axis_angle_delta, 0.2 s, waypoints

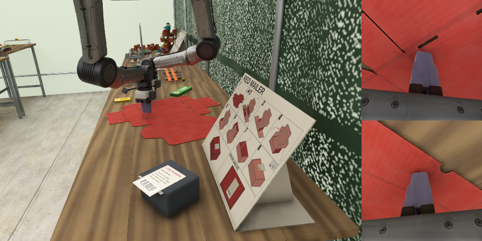R 322 -264 836, 0 0 -100, 24 -97 0, 0. L 206 -98 836, 0 0 -100, 24 -97 0, 0. Base. Camera -653 741 1277, 57 -72 -39, -80 -60 -4

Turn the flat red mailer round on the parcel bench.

right position: 0.0 0.2 -1.8; rotation: 0.37 -0.87 0.34 0.1
left position: 0.0 0.0 -1.8; rotation: -0.83 -0.11 -0.55 0.1; gripper: 0.1
base: 0.0 0.0 0.0
